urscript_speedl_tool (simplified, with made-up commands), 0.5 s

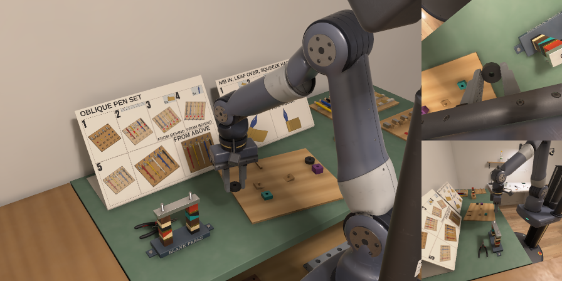R 29 730 970, 1 100 1, -96 1 -28, 30. Base. Camera 876, -2 52 85, 100 4 0

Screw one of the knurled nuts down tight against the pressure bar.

speedl(in_tool([0.028, 0.213, -0.058, 0.01, 0.00, -0.71]), a=5)
rq_move(252)
set_base([0.000, 0.000, 0.000])
